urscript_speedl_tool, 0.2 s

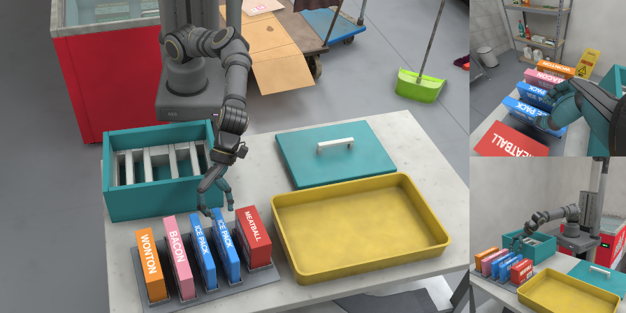R -36 914 737, 36 78 -51, -92 23 -30, 33, tips 13 17 104, 18 62 105, 4 62 105. Base. Camera 1072, 0 71 71, 100 0 0

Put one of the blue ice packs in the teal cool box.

speedl(in_tool([-0.004, 0.011, 0.048, 0.00, 0.00, 0.00]), a=5)
rq_move(150)
set_thumb([0.000, 0.000, 0.000])
set_index([0.000, 0.000, 0.000])
set_middle([0.000, 0.000, 0.000])
set_base([0.000, 0.000, 0.00])
